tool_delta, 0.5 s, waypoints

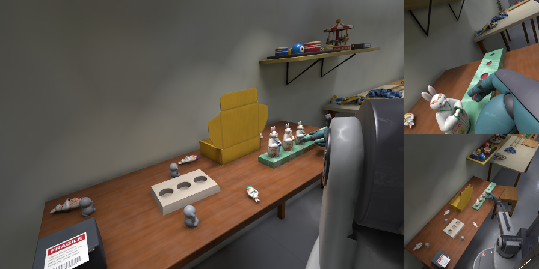R 430 352 839, -56 40 72, 80 5 60, 66, tips 15 7 122, 24 88 123, 7 88 123, -9 32 78, -18 32 70. Base. Camera 415, -3 33 94, 99 10 0

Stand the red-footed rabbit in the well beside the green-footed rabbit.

R637465479516488476520t500490500i500510498m500509500r500500499l500501501 B500500500
